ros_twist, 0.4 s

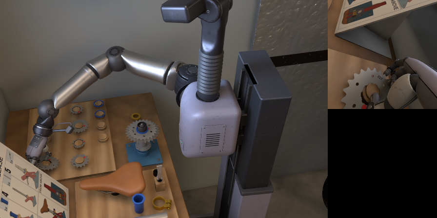R 599 -65 31, 2 3 -100, 56 83 4, 26, tips 13 13 91, 13 66 91, 6 37 62, -8 34 56. Base. Camera 274 850 1044, -8 -75 -65, -99 11 -1

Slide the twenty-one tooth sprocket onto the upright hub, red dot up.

twist: {linear: {x: 0.004, y: 0.009, z: 0.005}, angular: {x: 0.25, y: -0.23, z: 0.00}}
gripper: {position: 0.021}
thumb: {thumb_x: 0.000, thumb_y: 0.009, thumb_z: 0.000}
index: {index_x: 0.000, index_y: -0.007, index_z: -0.001}
middle: {middle_x: -0.003, middle_y: 0.000, middle_z: 0.000}
ring: {ring_x: -0.002, ring_y: 0.000, ring_z: -0.001}
cmd_vel: {linear: {x: 0.000, y: 0.000}, angular: {z: 0.000}}
